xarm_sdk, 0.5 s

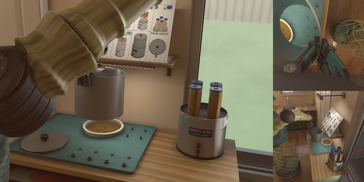R 592 -58 348, -2 1 -100, -99 11 2, 6. Base. Camera -293 -593 631, 89 33 -30, 36 -93 3
arm.set_servo_cartesian([592.1, -57.7, 347.9, 178.8, 0.3, -96.1])
arm.set_gripper_position(48)
base.move(0.0, 0.0, 0.0)

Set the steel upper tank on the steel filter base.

arm.set_servo_cartesian([587.9, -178.8, 389.2, 179.8, 0.1, -95.9])
arm.set_gripper_position(0)
